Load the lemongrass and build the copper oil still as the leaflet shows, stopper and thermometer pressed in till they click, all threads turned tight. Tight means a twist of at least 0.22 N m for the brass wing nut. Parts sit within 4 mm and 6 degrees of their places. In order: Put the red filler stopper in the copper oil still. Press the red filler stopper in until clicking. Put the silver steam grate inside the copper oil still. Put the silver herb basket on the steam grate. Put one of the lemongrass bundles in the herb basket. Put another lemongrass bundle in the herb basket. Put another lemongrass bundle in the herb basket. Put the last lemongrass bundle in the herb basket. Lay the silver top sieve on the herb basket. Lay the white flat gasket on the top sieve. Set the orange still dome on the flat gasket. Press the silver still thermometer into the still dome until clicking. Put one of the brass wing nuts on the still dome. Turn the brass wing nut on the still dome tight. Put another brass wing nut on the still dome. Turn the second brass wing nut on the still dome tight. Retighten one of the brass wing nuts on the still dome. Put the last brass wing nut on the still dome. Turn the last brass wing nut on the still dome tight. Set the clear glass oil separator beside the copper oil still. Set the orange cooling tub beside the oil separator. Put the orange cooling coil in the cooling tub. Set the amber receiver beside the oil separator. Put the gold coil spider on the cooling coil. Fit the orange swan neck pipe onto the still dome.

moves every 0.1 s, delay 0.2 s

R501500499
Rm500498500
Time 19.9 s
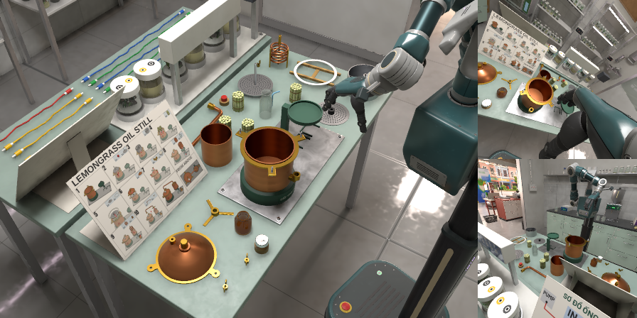C547 R563704479500600500433500574096t515488623i521606624m504606625r487607622l472604602e627627523

Ri498500500m500481499r500489501l500498501
Ri496500500m500456485r500458494l502476507
Ri495500500m502445462r502437467l506446496
Rm502460457r503451448l507440468
Ri498500500m502484470l505463455
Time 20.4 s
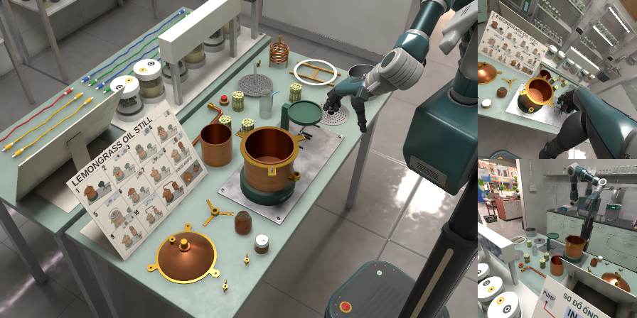C547 R563704479500600500433500574079t515488623i517606624m504560608r488561612l474575609e627627523

Rl501490466
Rm500499494l500500486
Ri500499500m500500495r500500495l500501494
R497499504494504500500t500506501i500494501m500500497
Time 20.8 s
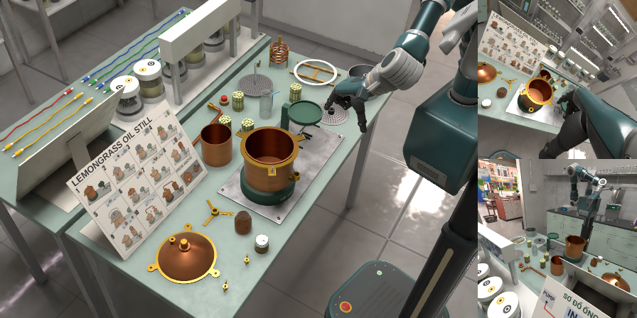C547 R563704479500600500433500574071t515488623i515605624m506544578r490540571l478538563e627627523

R491498513484509501500t500511501i500489501
R486497520477513501500t500512501i500486501
R485497523475515501500t500513500i500486500
R486497522475515501500t500512500i500487500
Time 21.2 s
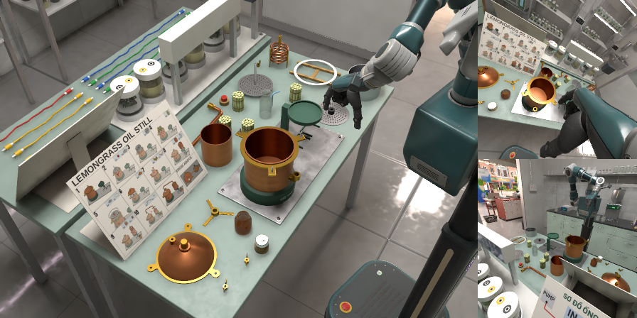C547 R559703483497598480441514580055t515498624i515593625m506544575r490540566l479539560e627630534

R488498521475515501500t500513500i500487500
R489499520475515501500t500513500i500495500e511521539
R488499521476515501500i500495500e512522536
R489499521476515501500t500502500i500496500e513524535
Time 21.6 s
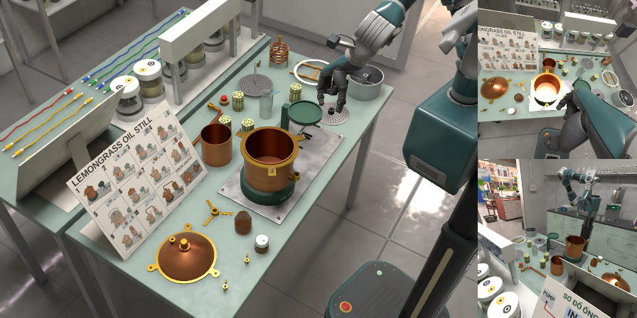C547 R554702491489587451456540581034t515512624i515579625m506544575r490540566l479539560e630637548

R489500521475515501500t500502500e513527534
R489500521475515501500t500503500i500496500m500500499
R489500521476515501500t501512498i501488498m500500497r500501498l500500498
R490501521476515501500t500503500i500497500m500500499r500501500l501500500
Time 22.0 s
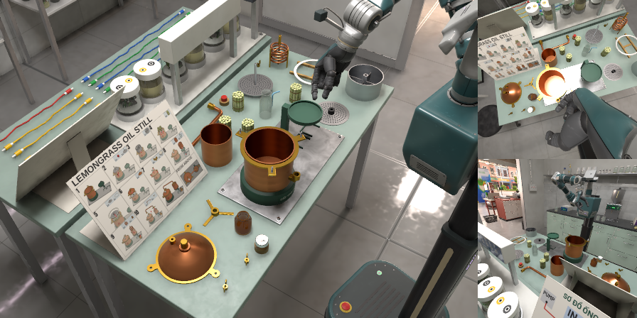C547 R548701501472560425474570566025t515518624i516574625m506544574r490540566l479539560e637650566

R490501520475515501500t499498500i499504500m500500501
R490501520475515501500i499507501r500500501l500500501
R489501519476515501500
R490501519476515501500
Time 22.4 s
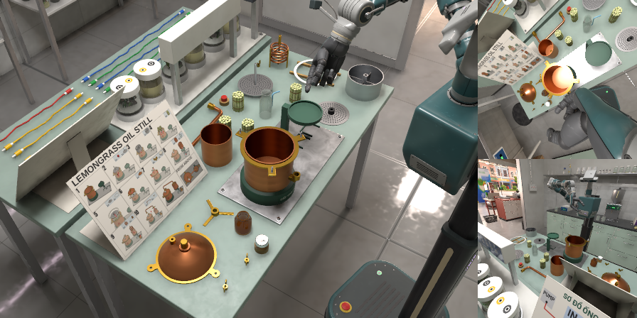C547 R543700510453530417484590541022t515521624i515573625m506544574r490541566l479539560e643663576

R490501519475515501500t500499500
R490501519475515501500e514525513
R490500519476515501500e514523511
R490500518476515501500
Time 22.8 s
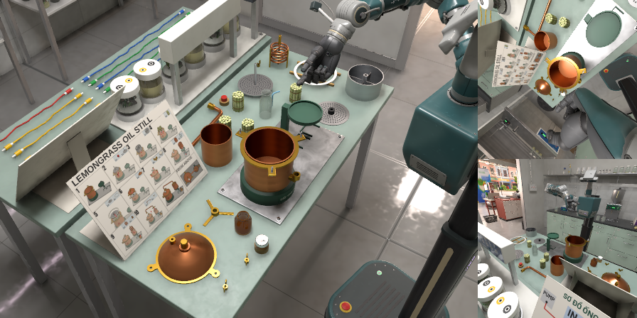C547 R539700518437503422488598513024t515520624i515574625m506544574r490541566l479539560e647672582

R490501518476515501500
R491500519475515501500
R491500519475515501500
R491500519476515501500
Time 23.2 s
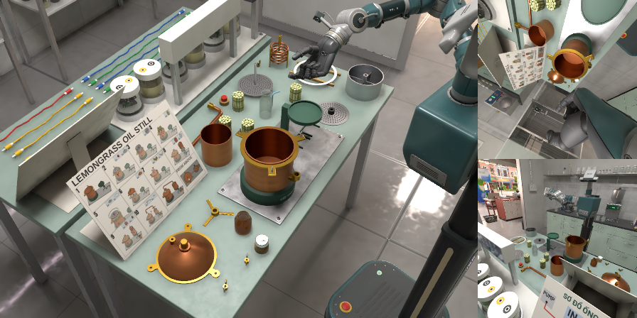C547 R534699528422477442486597480024t515519624i515574625m506544574r490541566l479539560e652681585

R492500518476515501500
R493500518475515502500
R495500518475516502500
R496501518476516502500
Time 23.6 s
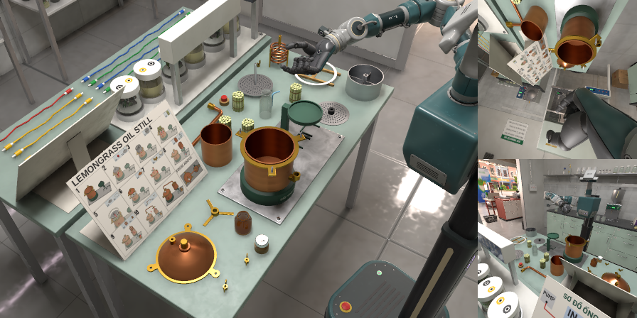C547 R530698538413459472476584451024t515519624i515574625m506544574r490541566l479539560e655690587

R498501518476515502500
R500501518476515503500
R502501519476515503500
R504502518476515503500
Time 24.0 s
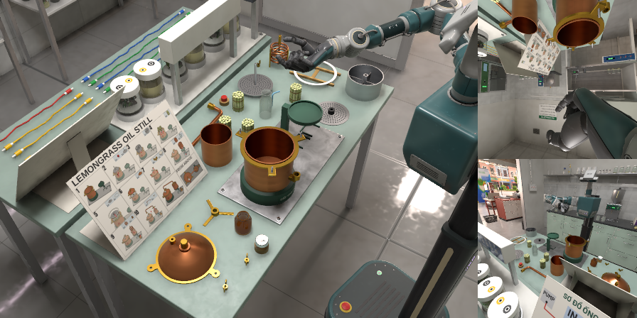C547 R529698549413452514457557430024t515519624i515574625m506544574r490541566l479539560e657700588

R506502519475515504500
R508502520475515504500
R509503521476515504500
R511503521476514505500
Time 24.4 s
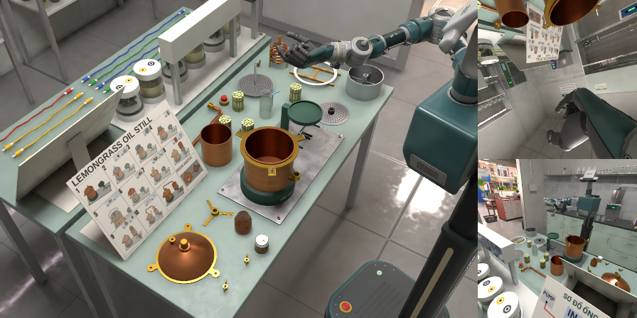C547 R531700558421458544441531425024t515519624i515574625m506544574r490541566l479539560e657707588

R512504521476514506500
R513505522476515506500
R513506522476515506500e499515497
R513508522476514506500e500514497
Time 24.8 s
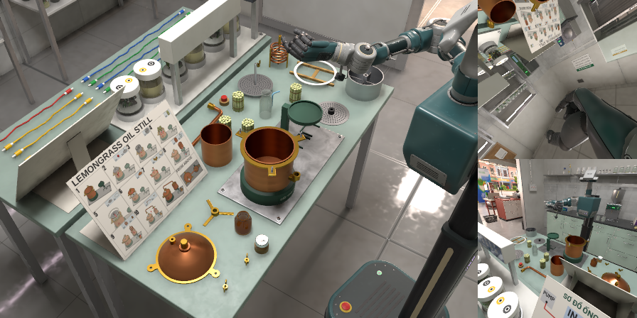C547 R537702570436473572425500434024t515519624i515574625m506544574r490541566l479539560e659716587

R514509522476514507500e500515497
R514511522476514507500e499515496
R514511521477514507500e498514496
R511510517482512506500e498511497
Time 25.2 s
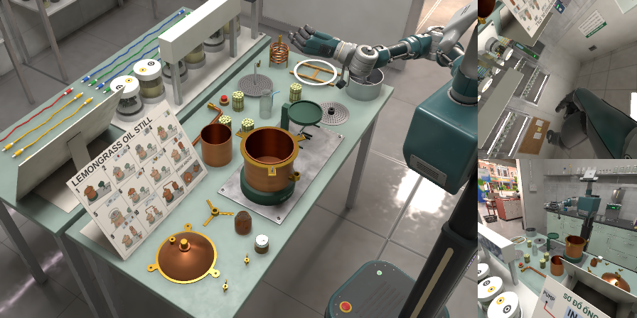C547 R545707582457501590414469459024t515519624i515574625m506544574r490541566l479539560e658724586

R508507512488509504500
R504503506493505502500
R502501501
hold
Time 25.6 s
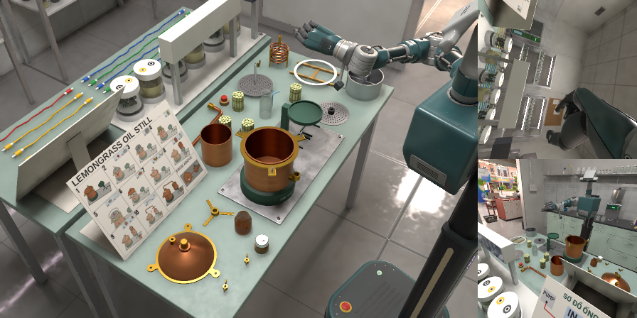C547 R549711588468516593413457477024t515519624i515574625m506544574r490541566l479539560e658727585

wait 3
R499499498
R499498497
hold
R500499497
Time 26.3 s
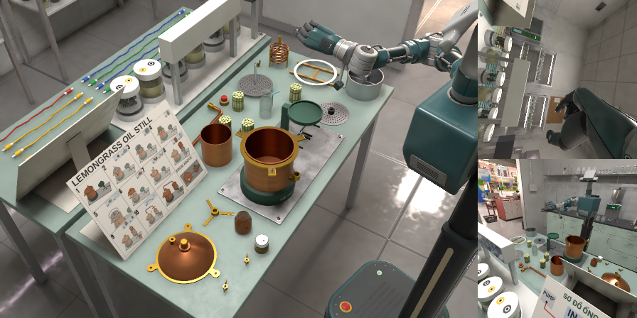C547 R549711588468517593413456478024t515519624i515574625m506544574r490541566l479539560e657727585

hold
hold
B501499501
B504495508
B510488520
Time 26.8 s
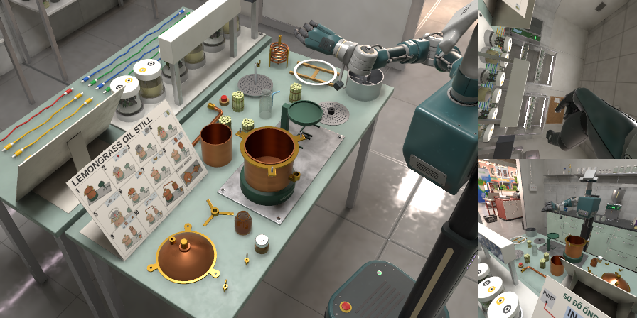C547 R549711588468517593413456478024t515519624i515574625m506544574r490541566l479539560e657727585

B517479534
B524472546
B530465557
B535461565
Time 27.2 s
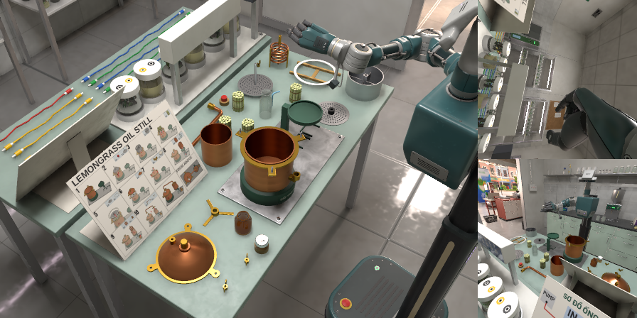C547 R541711588462517591414456472024t515519624i515574625m506544574r490541566l479539560e652727592

B538457572
B540455576
B541455578
B541456576
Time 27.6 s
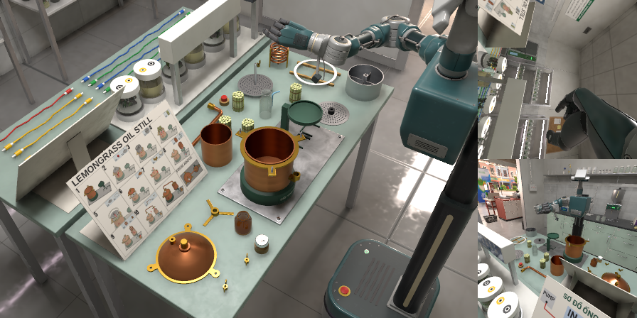C547 R521711590445518581422456456024t515519624i515574625m506544574r490541566l479539560e630727613

B539457573
B535460567
B531465559
B525471548
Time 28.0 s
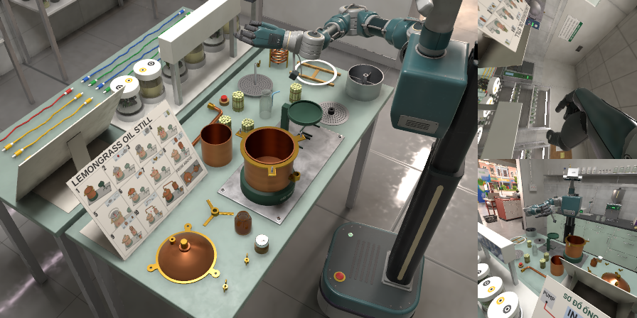C547 R497711585428518567433456440024t515519624i515574625m506544574r490541566l479539560e598727632

B519478536
B512486524
hold
hold
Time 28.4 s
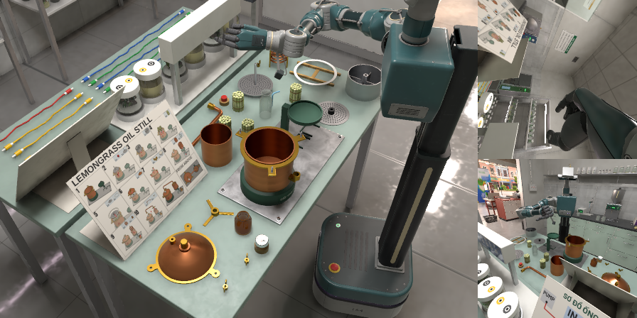C547 R484711581420518557442456432024t515519624i515574625m506544574r490541566l479539560e574727641

hold
hold
hold
hold
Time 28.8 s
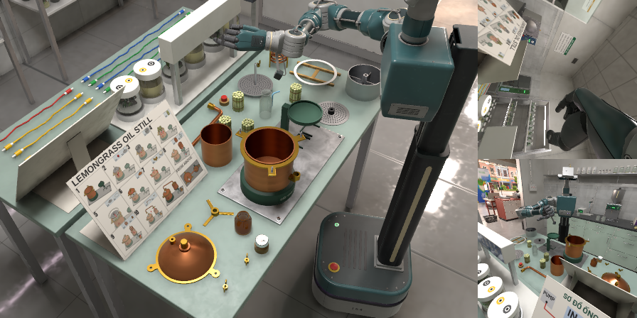C547 R484711579419517556442456431024t515519624i515574625m506544574r490541566l479539560e572727642

hold
hold
R500512504497507498500
R499524511494514495500
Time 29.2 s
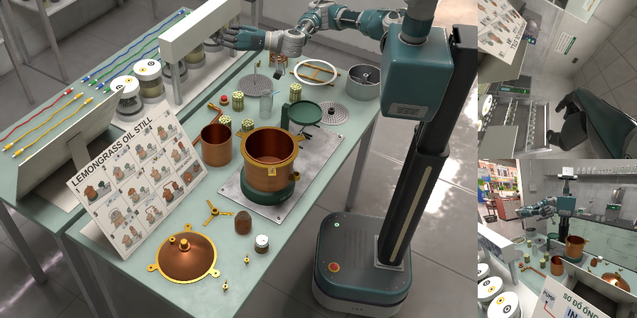C547 R483711580419517556442456431024t515519624i515574625m506544574r490541566l479539560e572727642

R498530513493517494500
R498529513493518495500
R498530513493518495500e492514485
R498530514493518494500
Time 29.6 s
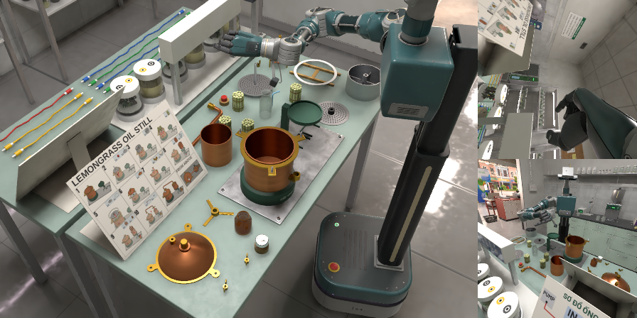C547 R483723586435529571426455450024t515519624i515574625m506544574r490541566l479539560e569735636

R498529514494517494500
R498530514493517494500
R498529515493518494500
R497530515493518494500
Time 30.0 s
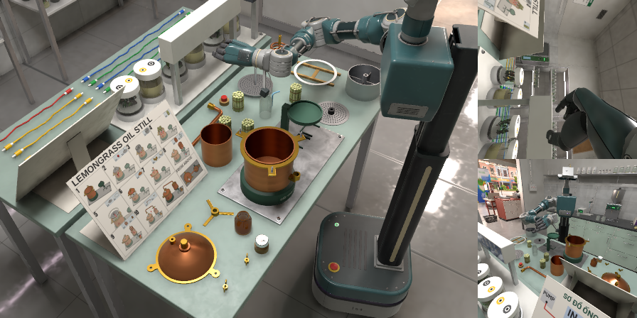C547 R482735592455540580414458472024t515519624i515574625m506544574r490541566l479539560e567739631

R497530514493517494500
R498530514493517494500e495508486
R498529515493517495500
R497529516494517495500
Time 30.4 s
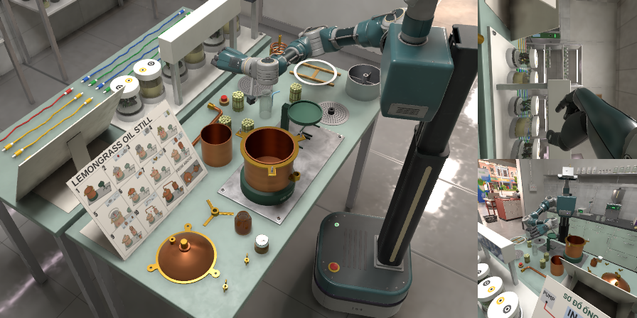C547 R482750600483553583406465504024t515519624i515574625m506544574r490541566l479539560e564745623

R497530516493517494500
R497529516493517494500
R498530516493517494500
R498530516493517494500
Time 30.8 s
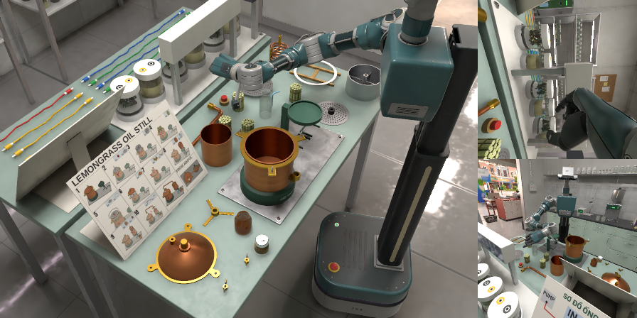C547 R482762607506561579408473527024t515519624i515574625m506544574r490541566l479539560e563748618

R497530516493517495500
R497529516493517495500
R497530517493517495500
R497530517493517495500
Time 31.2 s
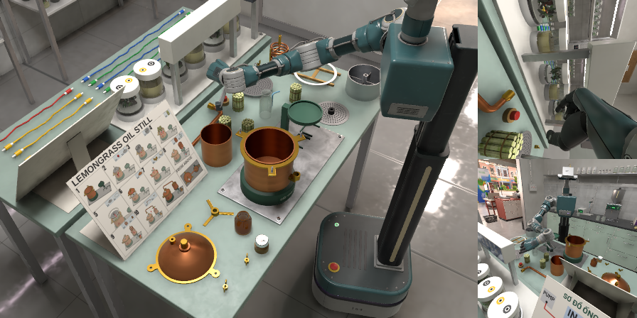C547 R481777614533568565418487555024t515519624i515574625m506544574r490541566l479539560e559750608

R498531516494516495500
R499531513495513496500
R500525508497508498500
R501519503498504499500
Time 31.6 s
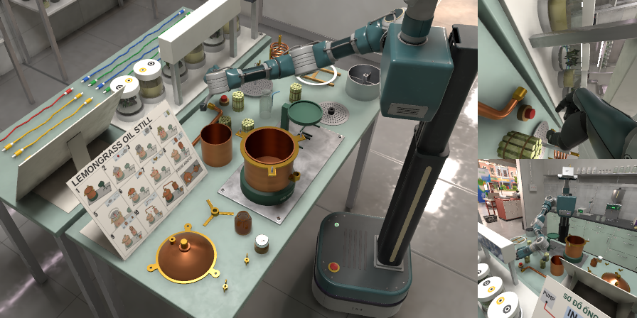C547 R481791621552570549432498574024t515519624i515574625m506544574r490541566l479539560e553747599

R501509501
hold
R501499499
hold
